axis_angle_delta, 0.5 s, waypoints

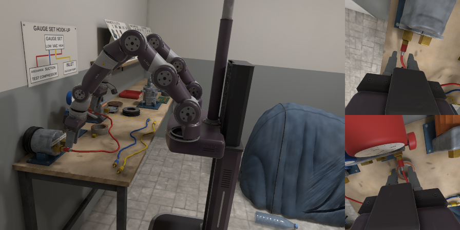R 571 -87 951, 30 -2 -95, -8 -100 0, 31. L 517 255 898, 24 2 -97, 7 -100 0, 31. Base. Camera 27 1092 1347, 9 -94 -32, -99 -13 8

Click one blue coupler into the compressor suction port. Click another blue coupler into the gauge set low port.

right position: -9.6 -8.4 0.2; rotation: 0.00 0.00 -1.00 33.4; gripper: 3.4
left position: -6.7 -0.8 1.8; rotation: 0.00 0.01 1.00 33.6; gripper: 3.4
base: 0.0 0.0 0.0
